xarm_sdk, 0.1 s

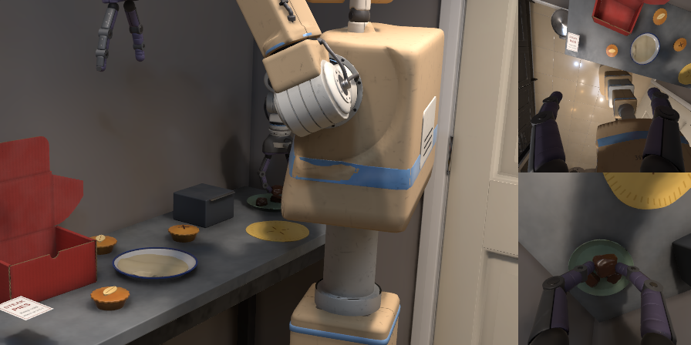R 327 -624 65, 1 0 -100, 77 64 0, 29, tips 0 -22 146, 0 23 146. L 399 153 493, 1 0 -100, 0 -100 0, 126, tips 0 75 146, 0 -74 147. Base. Camera -261 1464 681, 28 -92 -26, -95 -30 3
right.set_servo_cartesian([327.2, -624.3, 65.4, 179.8, 0.4, 130.0])
right.set_gripper_position(192)
right.move_thumb(0.0, -22.4, 145.9)
right.move_index(0.0, 22.7, 146.3)
left.set_servo_cartesian([398.7, 152.6, 493.0, 179.9, -0.6, 0.0])
left.set_gripper_position(850)
left.move_thumb(0.0, 74.5, 146.0)
left.move_index(0.0, -74.1, 146.5)
base.move(0.0, 0.0, 0.0)

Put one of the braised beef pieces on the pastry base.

right.set_servo_cartesian([336.0, -590.6, 76.4, 179.8, 0.3, 130.5])
right.set_gripper_position(91)
right.move_thumb(0.0, -21.1, 145.4)
right.move_index(0.0, 20.5, 145.7)
left.set_servo_cartesian([398.8, 152.9, 493.0, 179.9, -0.6, 0.0])
base.move(0.3, 0.1, 0.0)
